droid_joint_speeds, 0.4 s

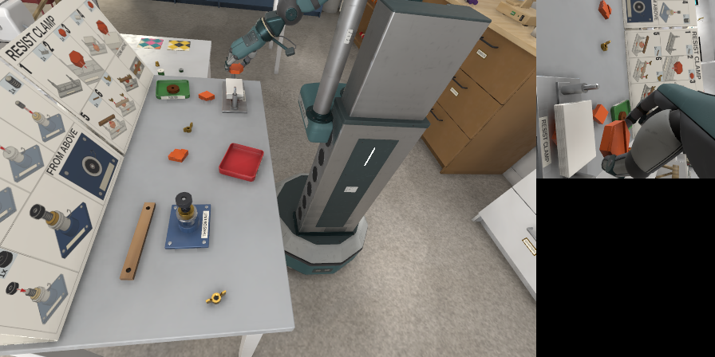R joints -87 -6 137 2 -46, 99 440 116, 45 28 -85, -53 85 0, 28, tips 15 16 124, 15 74 125, 6 45 63. Torso joints 480. Base. Camera -740 446 539, 64 -14 -75, -8 -99 11

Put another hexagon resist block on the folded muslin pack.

[-0.01, 0.22, 0.10, -0.31, 0.01, 0.86, 0.000, 0.000, 0.000, 0.000, 0.000, 0.000, 0.000, 0.000, 0.000, 0.000, 0.000, 0.000, 0.000]
